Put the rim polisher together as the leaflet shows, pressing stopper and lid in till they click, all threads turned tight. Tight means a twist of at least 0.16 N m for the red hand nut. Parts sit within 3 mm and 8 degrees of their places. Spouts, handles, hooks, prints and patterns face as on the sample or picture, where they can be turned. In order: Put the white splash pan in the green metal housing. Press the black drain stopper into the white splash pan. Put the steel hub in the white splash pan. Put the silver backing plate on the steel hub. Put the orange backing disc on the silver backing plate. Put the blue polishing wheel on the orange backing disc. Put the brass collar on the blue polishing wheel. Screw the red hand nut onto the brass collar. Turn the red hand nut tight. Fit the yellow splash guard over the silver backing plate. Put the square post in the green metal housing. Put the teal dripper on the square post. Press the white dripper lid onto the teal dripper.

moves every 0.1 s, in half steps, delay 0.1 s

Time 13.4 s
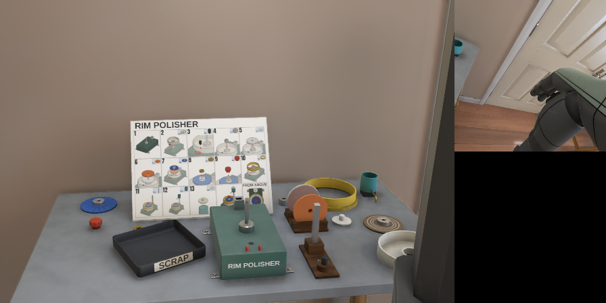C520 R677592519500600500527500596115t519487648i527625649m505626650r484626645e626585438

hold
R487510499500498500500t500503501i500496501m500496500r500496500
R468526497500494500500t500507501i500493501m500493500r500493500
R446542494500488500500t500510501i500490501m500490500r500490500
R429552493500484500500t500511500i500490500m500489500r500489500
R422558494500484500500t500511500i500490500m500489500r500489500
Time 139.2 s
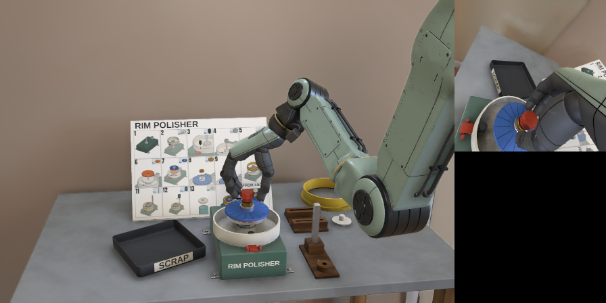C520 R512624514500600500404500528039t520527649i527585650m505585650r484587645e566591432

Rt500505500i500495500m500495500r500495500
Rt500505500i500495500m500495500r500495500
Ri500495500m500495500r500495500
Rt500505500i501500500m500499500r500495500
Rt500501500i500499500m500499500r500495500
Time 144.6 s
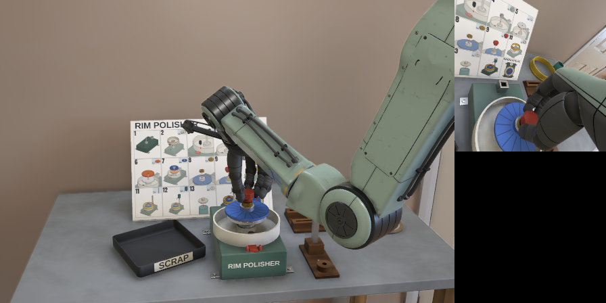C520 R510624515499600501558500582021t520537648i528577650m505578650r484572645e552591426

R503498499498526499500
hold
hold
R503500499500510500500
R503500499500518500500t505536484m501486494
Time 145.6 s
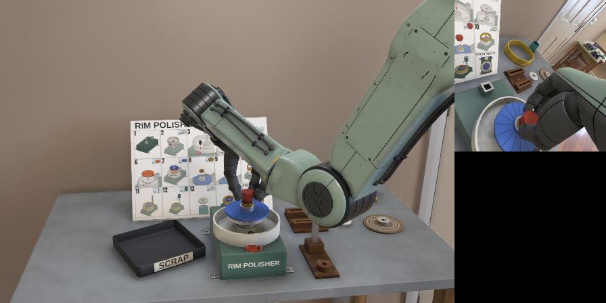C520 R510624515500600500583500556021t521538648i528578650m505578650r484572645e545586433

Rt502528490i499481494m501489496
Rt501510498i499494499m500496499
Rt500499500i500501500m500501500
Rr500501500
R501500498t500500499r500502500
Rt500500499i500500499m500501500
Rt500498500i500502500m500503500r500504500
Rt499492500i500507500m500507500r500509500
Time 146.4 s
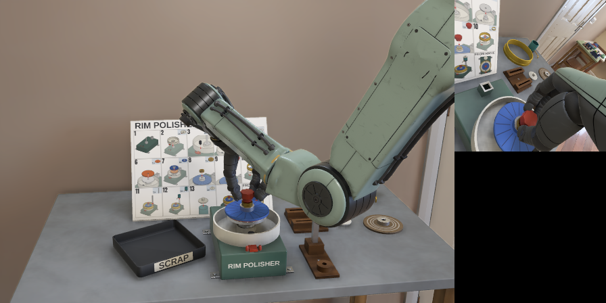C520 R510624515500600500583500556027t521535648i528580650m505580650r484574645e545586433

Rt499488500i499511500m500509500r500512500
R500500500t499491500i499508500m500506500r500511500
Rt499496500i499502500m500502500
Ri500498500
hold
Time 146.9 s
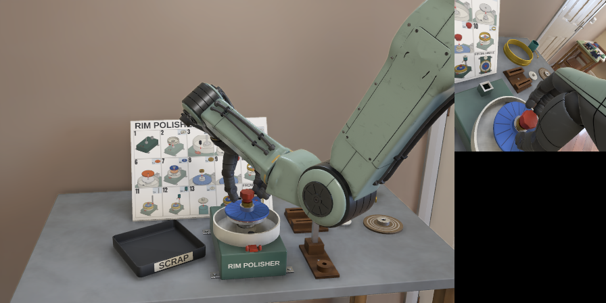C520 R510624515500600500583500556046t520524648i527589650m505588650r484588645e545586433

hold
R500500500500464500500
R500500500500428500500
R502500496502418501500
R502498496501418503500
R502500496499422502500
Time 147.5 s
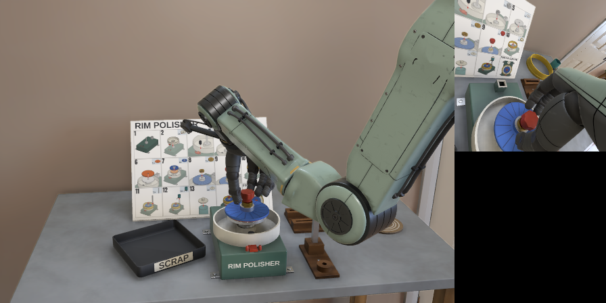C520 R510624515500600500552500585045t519524648i527588650m505588650r484588645e553591425

R503500499502426501500
R500500500502430501500
R501498498502432501500
R503498499501434503500
R502500501501434503500
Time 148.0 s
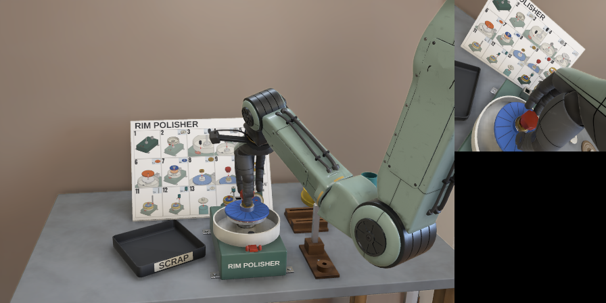C520 R511624514501600500484500599045t519524648i527588650m505588650r484588645e564595417

R502500501500434500500
R502500501500436500500
R502500501499436502500
R502500501499434502500
R502498501499432502500
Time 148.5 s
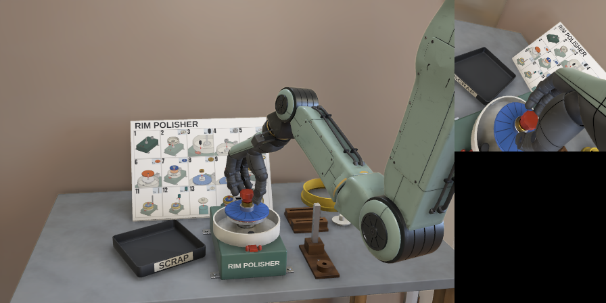C520 R511624514500600500429500570045t519524648i527588650m505588650r484588645e567594421

R504500502500430500500
R504500502500446500500
hold
R500498500498496499500
hold
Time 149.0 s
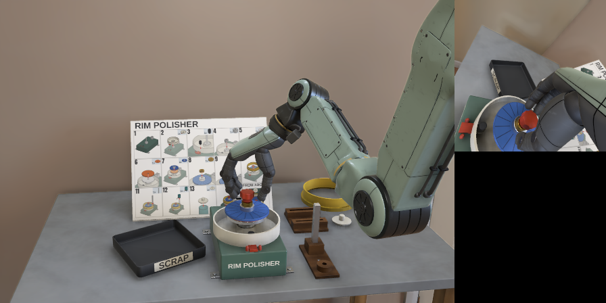C520 R512624514500600501404500527045t519524648i527588650m505588650r484588645e567591432

Rm500499500
Rt500503501i500497500m500496500r500496500
Rt500504501i500495500m500495500r500495500
Rt500504500m500495500r500495500
Rt500505500i500495500m500495500r500495500
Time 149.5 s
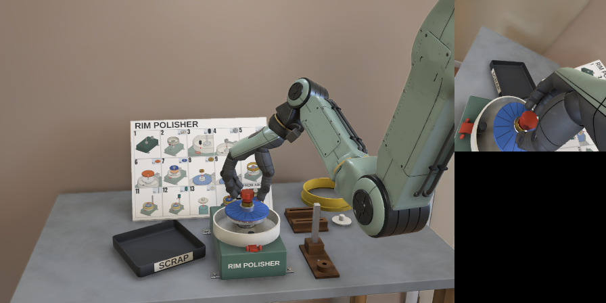C520 R512624514500600500404500527040t519526649i527585650m505585650r484585645e566591432

Rt500505500i500495500m500495500r500495500
Rm500495500r500495500
Rt500505500i500495500m500494500r500495500
Rt500505500i500501500m500499500r500495500
Rt500505500i500501500r500495500
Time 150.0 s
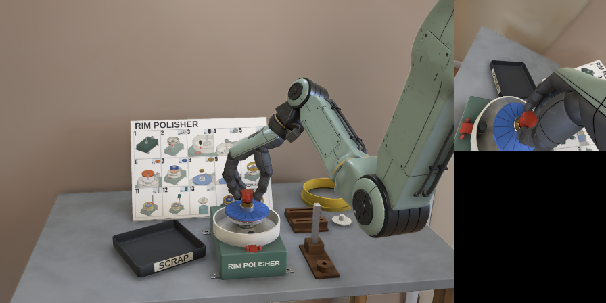C520 R511624514500600500404500527027t520533649i527579650m505578650r484578645e566591432

Rt501509498i500494499m500496499r500496500
Rt502523492i499485496m501490496
Rt504536484i499477492m501485494
Rt504538483i499476491
Rt503532488i499480494m501487496r500499500
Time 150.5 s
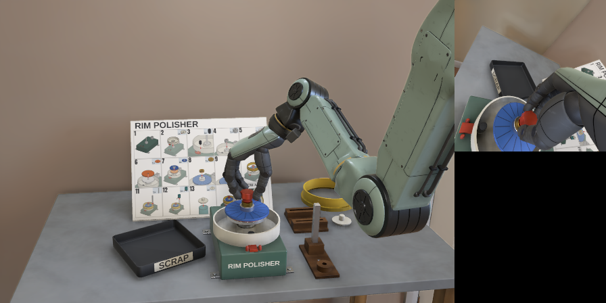C520 R512624514500600500404500527022t520537648i527578650m505577650r484572645e566591432

Rt502527491i499483495m501489496
Rr500499500
hold
R498500499500510500500
R498500499500524500500
R498500499500534500500
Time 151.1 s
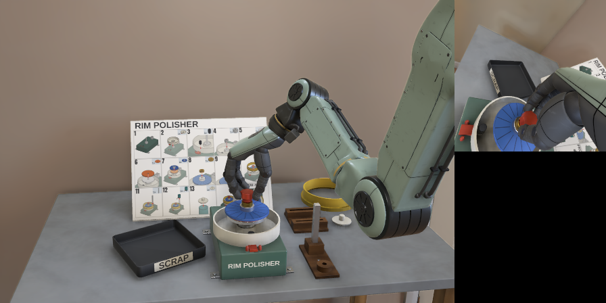C520 R511624514500600500405500533022t520536649i527578650m505577650r484571645e566591431

R498500499500536500500
R498500499500536500500t503532488i500481494m501488496
R500500500500536500500t504535486i499479493m501487495
R500500500500536500500t504539483i499477491m501485494
R498500499500536500500
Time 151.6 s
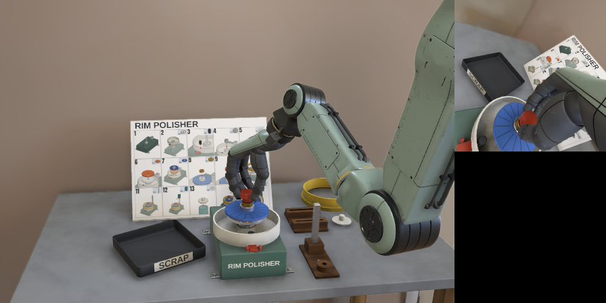C520 R511624514499600500422500563022t520537648i528578650m505577650r484571645e567594424

R498500499500536500500
R498500499501536498500
R498500499501526498500
hold
R500500500500502500500
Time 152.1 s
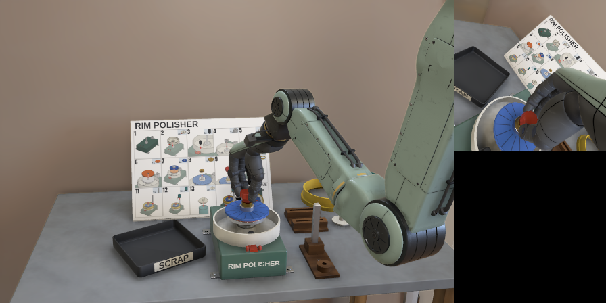C520 R511624514500600500444500583021t519537648i527577650m505577650r484571645e567595419

Rt504531488i499481494m501487495
Rt503526491i499483495m501488496
R500500500500508500500
R500500500500524500500
R498500499500534500500
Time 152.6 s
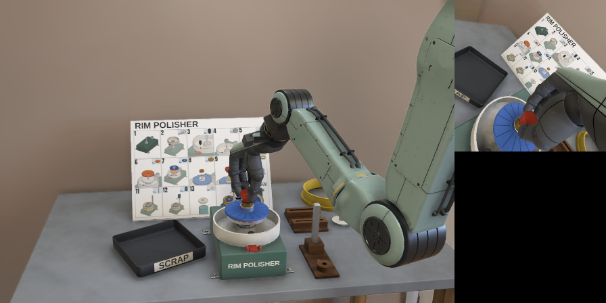C520 R511624514500600501448499586022t520537648i527578650m505577651r484571645e567595418

R498500499498536499500t502529489i499481494m501488495
R498500499498536499500t503533487i499479493m501487494
R498500499500536500500t504536485i499477492m501486494
R500500500500530500500t504538484i499476491m501485494
R500500500500520500500
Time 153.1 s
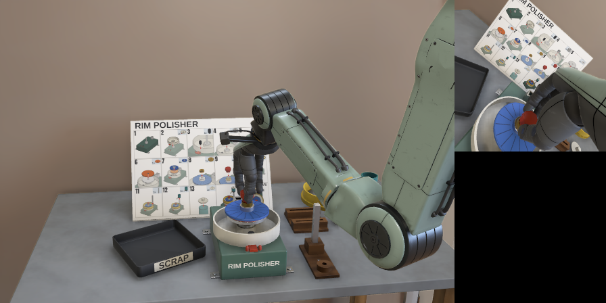C520 R511624514499600500480499598021t520537648i527578650m505577650r484571645e565595417

R500500500500514500500t503534486i499478492m501486494
R500500500498512499500t502528490i499482494m501488495
R500500500498510499500t502526490i499483494m501489495
R500500500500510500500
R498500499500512500500
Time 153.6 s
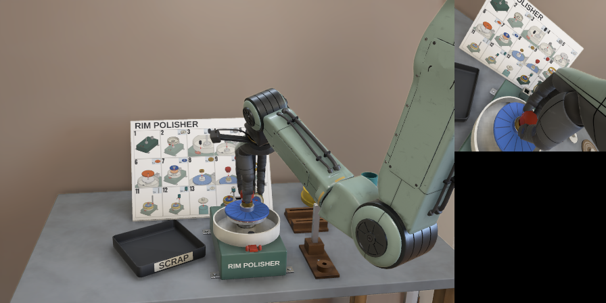C520 R511624514499600500493500600022t520536648i527578650m505577650r484571645e564595418

R499500497500512500500
R501500498500512500500t503529490i499482494m501488496
R500500500498512499500t503532487i499480493m501487495
R500500500498512499500t504536485i499477492m501486494
R500500500500512500500t503534486i499478492
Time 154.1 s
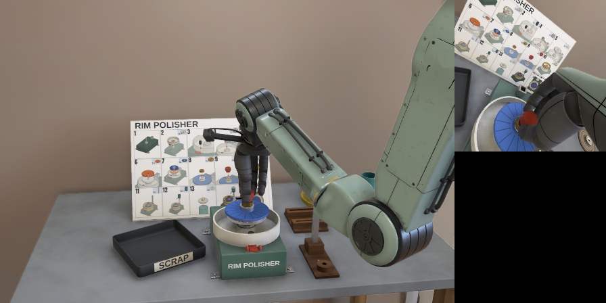C520 R511624514500600500505500600022t520537648i527578650m504577650r484571645e562594418

R501500498500508500500t502527490i499482494m501488495
R501500498500504500500t502526491i499483495m501489496
Rt502528490i499481494m502488496
Rt503532488i499479493m502487495
R500500500t502529489i499480493m501488495
R500500500498510499500t503534486i499478492m501486494
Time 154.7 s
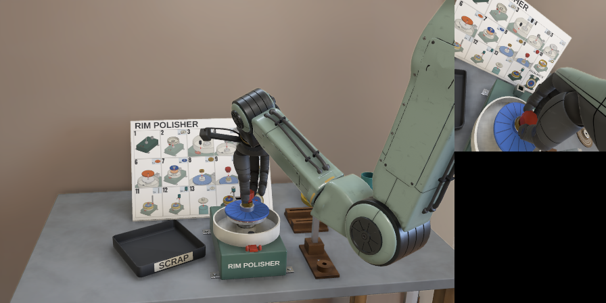C520 R511624514499600501510499599022t520537648i527578650m505577650r484571645e562594419

R500500500498524499500t502532488i499479493
R500500500500532500500t502528490i499481494m501488495
R498500499500536500500t501526491i499482494m501489496
R498500499500536500500t502528490i499481494m501488496
R500500500498536499500t502532488i499479493m501487495
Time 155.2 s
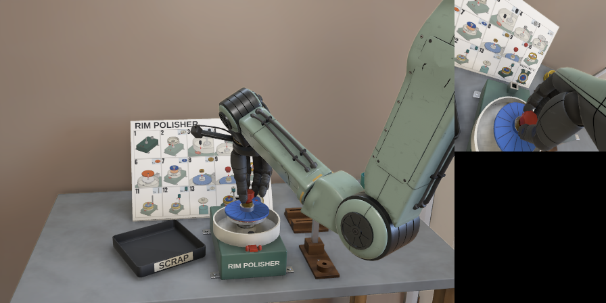C520 R510624515500600501532500595022t520537648i527578650m505577650r484571645e558593421

R500500500498536499500t503536485i499477491m501485494
R500500500500536500500t503537484i499476491
R501500498500536500500t502531488i500480493m501487495
R501500498498536499500t501526491i500482494m502489495
R501500498498526499500t502530489i500480493m502487495
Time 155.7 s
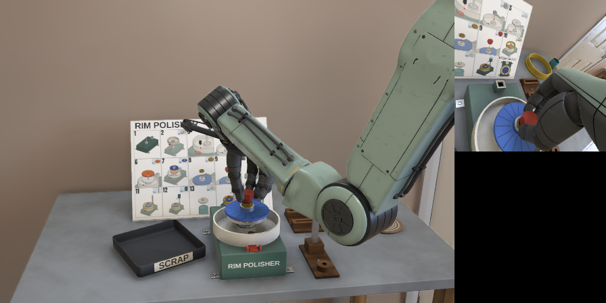C520 R510624515500600501563499578021t520537648i527578650m504577650r484571645e551590427

Rt502534486i499478492m501486494
Rt503537484i498476491m501485494
hold
hold
R501500498500506500500
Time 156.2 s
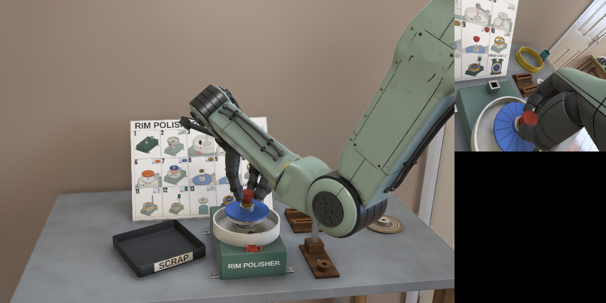C520 R510624515500600500572500570021t520537648i527578650m505577650r484571645e548588429

R501500498499516502500
R501500498499520502500
R501500498498522499500
R499500497498516499500
hold
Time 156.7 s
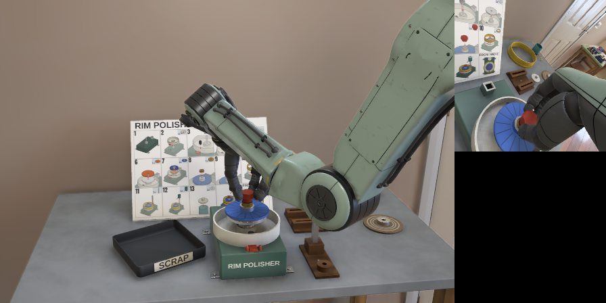C520 R510624515500600500581500559021t520537648i527578650m505577650r484571645e545587432

hold
R501498498500500500500
hold
hold
hold
